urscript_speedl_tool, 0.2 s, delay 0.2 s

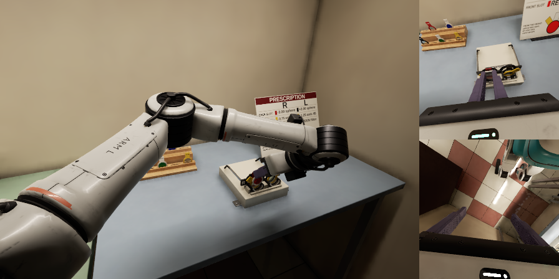R 388 159 -96, 0 100 0, -70 0 72, 128. L 157 358 513, -26 71 66, 93 0 37, 18. Base. Head 46 26. Camera 477, 0 43 90, 100 0 0

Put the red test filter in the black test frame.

speedl(in_tool([0.000, 0.000, 0.000, 0.00, 0.00, 0.00]), a=5) # right
rq_move(0) # right
speedl(in_tool([-0.017, -0.002, 0.018, 0.02, 0.00, -0.02]), a=5) # left
rq_move(255) # left
set_base([0.000, 0.000, 0.00])
set_head([0.00, 0.00])
